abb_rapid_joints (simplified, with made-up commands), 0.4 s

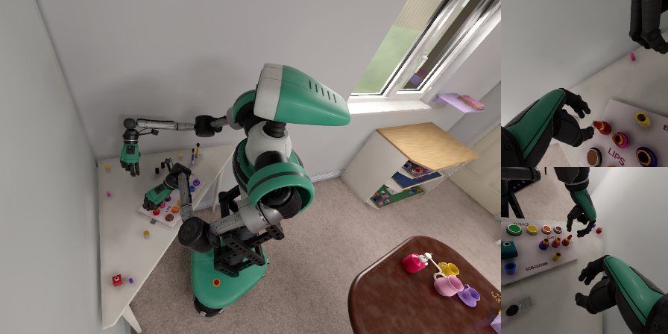R joints 40 27 -24 63 72 -90 -86, 516 -223 127, 2 -1 -100, -6 100 -1, 23, tips 15 29 124, 24 66 125, 6 67 125, -10 40 66, -21 39 59. L joints 52 7 -91 88 12 -99 109, 417 -46 91, 6 6 -100, -89 -45 -8, 24, tips 15 -28 125, 24 -67 126, 6 -66 125, -10 -40 65, -22 -40 59. Torso joints 355. Base. Camera 292 571 1019, -28 -66 -70, -96 16 23
T_ROB_R: MoveAbsJ [40.0,27.2,-23.5,63.3,71.5,-90.2,-86.2], v10, fine, tool0;
T_ROB_R: g_MoveTo 22.9;
T_ROB_R: Set_thumb [15.1,28.7,124.0];
T_ROB_R: Set_index [23.9,66.2,125.3];
T_ROB_R: Set_middle [6.3,67.0,125.1];
T_ROB_R: Set_ring [-9.8,40.2,65.6];
T_ROB_R: Set_little [-20.9,39.0,58.9];
T_ROB_L: MoveAbsJ [52.3,7.5,-90.6,88.4,12.2,-99.3,108.7], v10, fine, tool0;
T_ROB_L: g_MoveTo 23.8;
T_ROB_L: Set_thumb [14.6,-27.5,124.6];
T_ROB_L: Set_index [24.1,-66.6,125.8];
T_ROB_L: Set_middle [6.3,-66.0,125.0];
T_ROB_L: Set_ring [-9.6,-40.3,65.4];
T_ROB_L: Set_little [-21.6,-39.6,59.2];
Set_torso [354.6];
Set_base [0.0,0.0,0.0];

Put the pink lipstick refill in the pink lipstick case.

T_ROB_R: MoveAbsJ [41.6,20.8,-23.4,55.2,64.7,-73.6,-79.4], v200, fine, tool0;
T_ROB_R: g_MoveTo 23.9;
T_ROB_R: Set_thumb [15.2,27.1,124.5];
T_ROB_R: Set_index [23.9,66.6,125.3];
T_ROB_R: Set_middle [6.3,66.6,125.0];
T_ROB_R: Set_ring [-9.8,40.3,66.7];
T_ROB_R: Set_little [-21.2,38.8,59.1];
T_ROB_L: MoveAbsJ [57.0,22.8,-93.6,102.0,14.4,-86.7,97.5], v200, fine, tool0;
T_ROB_L: g_MoveTo 23.9;
T_ROB_L: Set_thumb [14.7,-28.1,124.7];
T_ROB_L: Set_index [24.0,-65.9,125.8];
T_ROB_L: Set_middle [6.3,-66.1,125.0];
T_ROB_L: Set_ring [-9.6,-40.1,65.1];
T_ROB_L: Set_little [-21.0,-39.1,60.0];
Set_torso [355.8];
Set_base [0.0,-0.1,0.0];
